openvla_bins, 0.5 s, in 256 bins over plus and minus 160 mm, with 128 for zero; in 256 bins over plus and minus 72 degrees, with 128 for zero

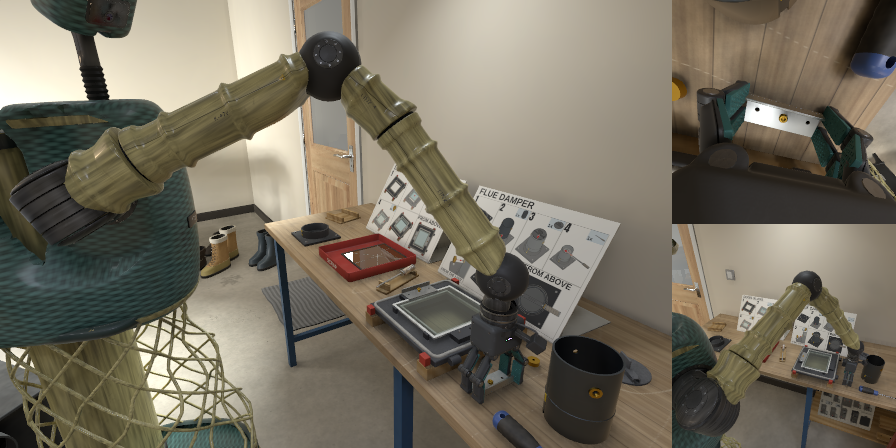R 306 310 743, 6 94 33, -90 19 -39, 90. Base. Camera 568, -6 -94 -33

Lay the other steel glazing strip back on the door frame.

125 55 116 128 128 128 191 128 128 128
